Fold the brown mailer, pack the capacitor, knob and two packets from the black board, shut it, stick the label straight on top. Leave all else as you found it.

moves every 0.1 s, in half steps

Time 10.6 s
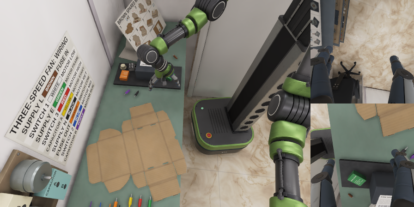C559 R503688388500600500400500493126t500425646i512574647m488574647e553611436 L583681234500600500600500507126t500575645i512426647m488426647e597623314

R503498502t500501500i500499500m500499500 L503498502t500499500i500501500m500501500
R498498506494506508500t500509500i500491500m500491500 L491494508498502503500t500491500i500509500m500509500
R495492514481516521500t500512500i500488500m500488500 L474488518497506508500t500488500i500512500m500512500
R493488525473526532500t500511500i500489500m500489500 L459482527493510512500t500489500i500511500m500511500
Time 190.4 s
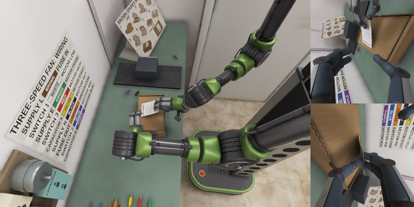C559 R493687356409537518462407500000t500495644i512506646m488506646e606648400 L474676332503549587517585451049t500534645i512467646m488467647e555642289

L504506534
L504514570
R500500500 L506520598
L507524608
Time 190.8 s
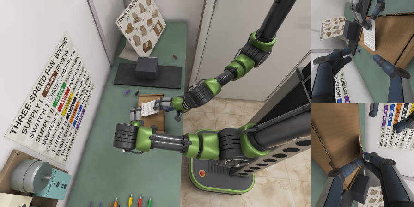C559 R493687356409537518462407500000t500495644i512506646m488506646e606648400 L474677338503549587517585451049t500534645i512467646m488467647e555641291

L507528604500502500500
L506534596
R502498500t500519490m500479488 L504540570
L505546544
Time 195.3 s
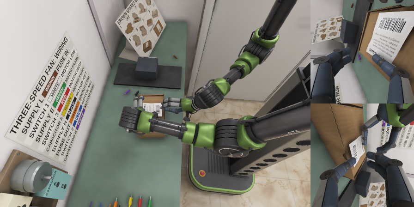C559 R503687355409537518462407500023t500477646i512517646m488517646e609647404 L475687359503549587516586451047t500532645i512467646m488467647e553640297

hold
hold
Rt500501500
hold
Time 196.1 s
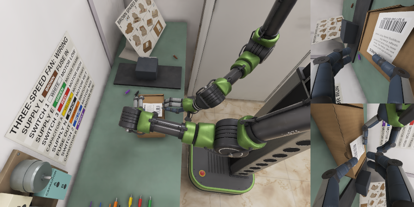C559 R504687355409537518462407500019t500481646i512517646m488517646e610647405 L474687359503549587516586451047t500532645i512467646m488467647e553640297

hold
hold
hold
R488490532475498479500
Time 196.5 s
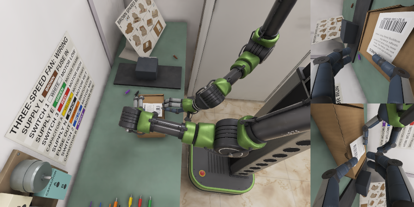C559 R504687355409538517462408500019t500481646i512517646m488517646e610647404 L474687359503549587516586451047t500532645i512467646m488467647e553640297

R477480563453498459500
R462480587435498445500
R451488593427496442500
R438500590427496444500
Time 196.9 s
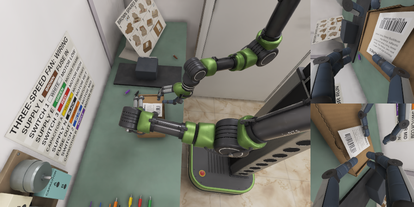C559 R499686368425566499437428528019t500481646i512517646m488518646e612647401 L475687359503549587516586451047t500532645i512467646m488467647e553640297

R434516585431496448500
R442528567445498460500
R463538545
R483544522482500488500
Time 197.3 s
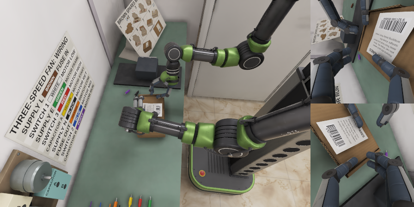C559 R491690377439576478424452544019t500481646i512517646m488518646e597648397 L474687359503549587516585451047t500532645i512467646m488467647e553640297

R495548507
R496542502
Rt500495502 L506524497500500498500
R493532507504502500500t500491504
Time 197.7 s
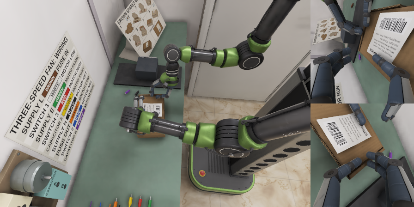C559 R492694377440576474423455545010t500490641i512517646m488518646e596647397 L474687359503549587515586451048t500532645i512467646m488467647e552640297

Rt500488505
Rt500485506
Rt500483507
Rt500481507
Rt500479508 L504518500
R493528507t500478508 L504508502
Rt500476508 L519506504
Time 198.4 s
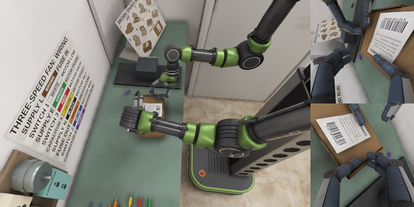C559 R491694377440576474423454545011t500489642i512517646m488518646e596647397 L474687359502549587515586451049t500534645i512467646m488467647e553640297

Rt500475508 L542510501
Rt500473508 L564516500t500528498
Rt500472507 L579520501t500525498
Rt500471507 L583522502t500523499
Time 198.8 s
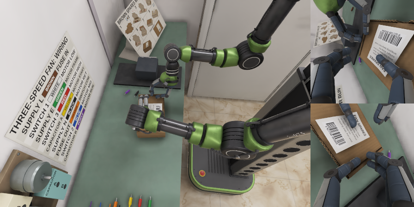C559 R491693377440576475423454545013t500488643i512517646m488518646e596647397 L480685359502550587515586451056t500541646i512467646m488467647e560643296

Rt500471507 L583522500t500521499
Rt500470507 L571524487t500520499
Rt500469506 L548522466t500520500
Rt500469506 L509518459t500518500
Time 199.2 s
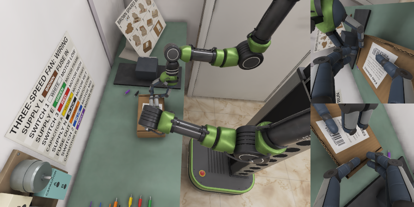C559 R491693377440576475423454545014t500487644i512517646m488518646e596647397 L492686358502550587515586450055t500540646i512467646m488467647e570646293

Rt500468506 L472516467t500518500
L443514479t500518499
Rt500468505 L424512489t500517499
Rt500467505 L415512494
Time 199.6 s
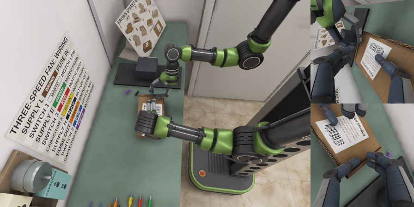C559 R491693377439575475424454545014t500486644i512517646m488518646e596647397 L488686353504549587516586451053t500538646i512467646m488467647e565644293

Rt500466505 L413510498t500516500
L425510513t500515500
Rt500466505 L446512535t500514500
L470512554t500513500
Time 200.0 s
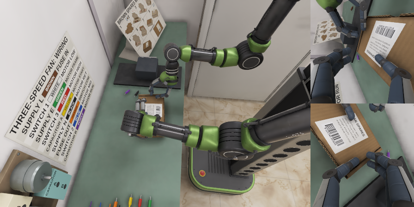C559 R491693378439575475424454545016t500485644i512517646m488518646e596647397 L477686354504550587517585451053t500538646i512467646m488467647e554641296

Rt500466505 L492514565t500512500
Rt500465505 L517514558t500511500
L543516539
L563516521t500510500
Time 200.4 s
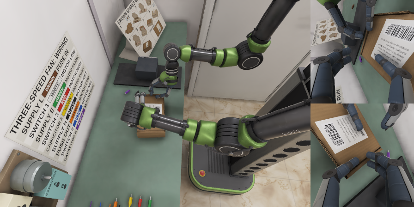C559 R491693378440576475424454545016t500484644i512517646m488518646e596647397 L477686363503550586516585450053t500538646i512467646m488467647e554640298

L576516509t500509500
Rt500465504 L579516503t500509500
L581516500t500509500
L564514500t500508501
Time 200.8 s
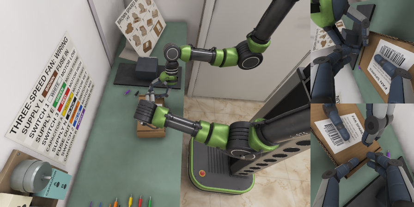C559 R491693378440576475424454545017t500484644i512517646m488518646e596647397 L488686364503550587516585450052t500537645i512467646m488467647e565644296

Rt500465505 L542514501t500508501
hold
Lt500508501
hold
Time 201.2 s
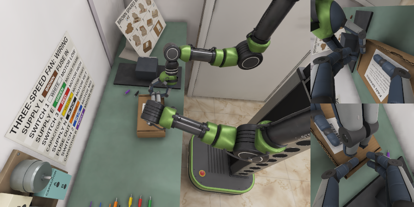C559 R490693378440576475424454545017t500483644i512517646m488518646e596647397 L494687364503550587516585450050t500535646i512467646m488467647e570645294

Rt500466505
hold
R502522500 L500490500
R502498500 L500464500
R506472503t500467505 L503440488
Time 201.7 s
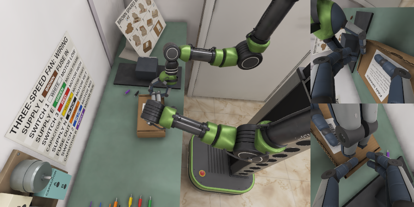C559 R490692378440576475424454546020t500480645i512517646m488518646e596648397 L495686364503550587516585450055t500540646i512467646m488468647e570646294

R517450506 L510428469t500499500
R541440521t500478502 L525434437t500493499
R566438542t500493500 L539448403t500492499
R586440560503504506500t500520498 L550462381
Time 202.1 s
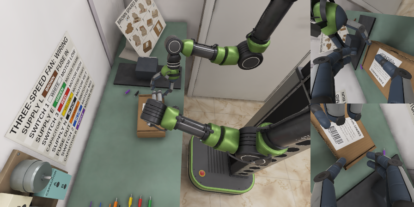C559 R494684381441577476423455545048t500452649i512517646m488518646e599648397 L497675356503550587517585450052t500537646i512467646m488467647e574647292

R597446569501506512500t500527497 L553470371502498502500
R579460557501508512500t500524497 L552474367503496508500
R551476536t500513497 L554476365504494514500t500499500
L556476362504494518500
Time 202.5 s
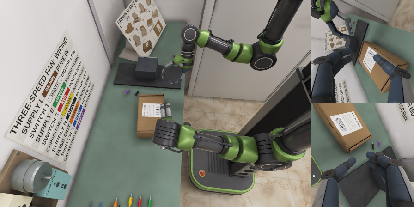C559 R507676391436573478427450547022t500478646i512517646m488518646e612647395 L505670335500549587515586452050t500535646i512467646m488467647e586648288

L558478364502492520500
Rt500501500 L547482392500494518500
L532490434499496512500
hold
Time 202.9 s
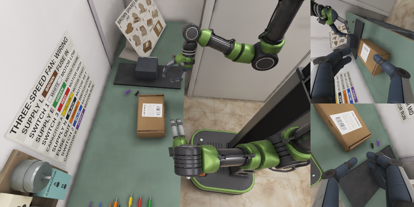C559 R508676391435573479428450548020t500480645i512517646m488518646e613647395 L512667317492547588508588453050t500534646i512467646m488468647e598647289

hold
hold
L502500498
hold
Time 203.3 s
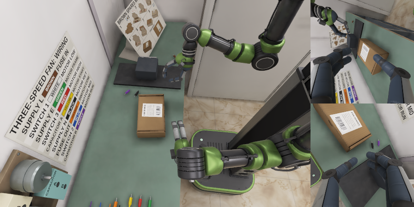C559 R508676392435573479428450548020t500481645i512517646m488518646e613647395 L513667315491547588507588453049t500534646i512467646m488467647e599647289

R502500500500500502500
hold
hold
hold
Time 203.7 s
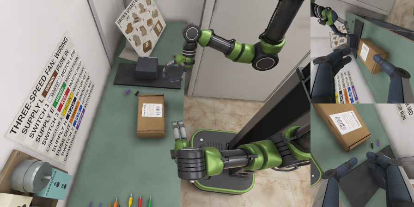C559 R508676392435573479428449548020t500481645i512517646m488518646e614647395 L513667315491547588507588453049t500534646i512467646m488467647e599647289

hold
hold
L504500498
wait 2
L502500500
hold
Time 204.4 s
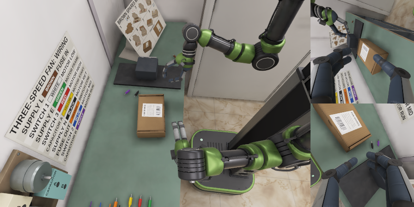C559 R508676392435573479428449548020t500481645i512517646m488518646e614647394 L513667315491547588507588453049t500534646i512467646m488467647e599647289

hold
hold
hold
hold
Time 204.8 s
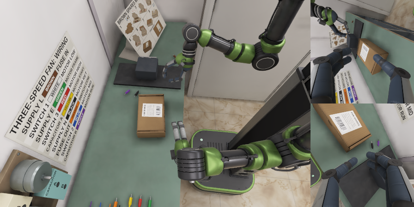C559 R508676392435573479428449548020t500481645i512517646m488518646e614647394 L513667315491547588507588453049t500534646i512467646m488468647e599647289

done
